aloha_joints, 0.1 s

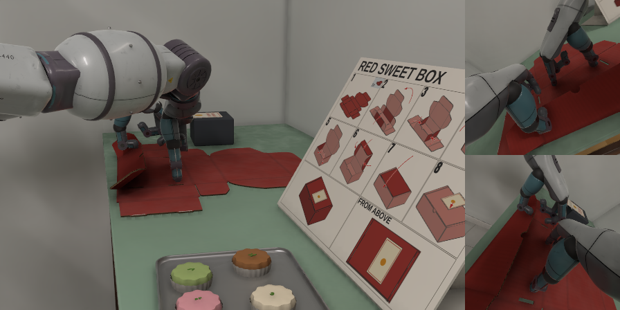R joints 61 4 -48 56 63 -66 -52, 764 140 20, 1 -1 -100, 14 99 -1, 73, tips 20 -5 153, 19 122 155, 9 55 84. L joints 24 18 -9 101 12 -64 11, 714 254 35, 15 0 -99, -99 3 -15, 25, tips 24 -28 129, 25 -90 135, 8 -55 93. Torso joints 538. Base. Camera 616 -917 318, 25 94 -25, 97 -25 0
[0.425, 0.319, -0.150, 1.761, 0.208, -1.113, 0.195, 0.21, 0.024, -0.028, 0.129, 0.025, -0.090, 0.135, 0.008, -0.055, 0.093, 1.067, 0.061, -0.837, 0.980, 1.094, -1.148, -0.911, 0.61, 0.020, -0.005, 0.153, 0.019, 0.122, 0.155, 0.009, 0.055, 0.084, 0.538, 0.000, 0.000, 0.000]

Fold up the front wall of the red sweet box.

[0.429, 0.318, -0.151, 1.734, 0.212, -1.080, 0.188, 0.23, 0.023, -0.024, 0.135, 0.025, -0.090, 0.136, 0.008, -0.055, 0.093, 1.069, 0.054, -0.832, 0.951, 1.109, -1.142, -0.943, 0.49, 0.022, 0.000, 0.154, 0.022, 0.117, 0.156, 0.009, 0.054, 0.083, 0.536, 0.000, 0.000, 0.000]
